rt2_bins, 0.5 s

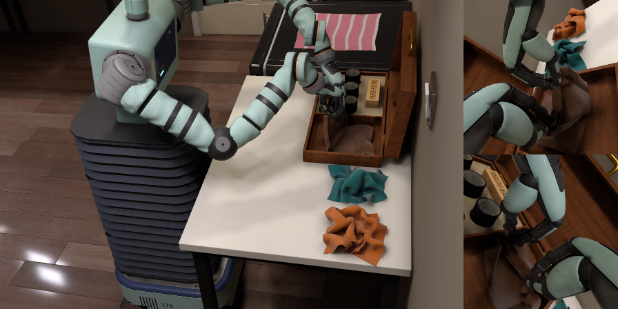R 587 -27 127, 0 0 -100, 94 34 0, 0, tips 17 37 103, 19 49 106, 3 43 104. L 587 43 126, 0 0 -100, -71 70 0, 0, tips 9 -41 100, 19 -46 104, 2 -49 106. Base. Camera 699 -1387 1087, -23 75 -62, 97 22 -10

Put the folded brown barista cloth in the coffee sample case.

0 129 128 124 128 128 128 253 128 128 128 128 128 128 128 128 128 128 128 124 128 128 128 255 128 128 128 128 128 128 128 128 128 128 128 128
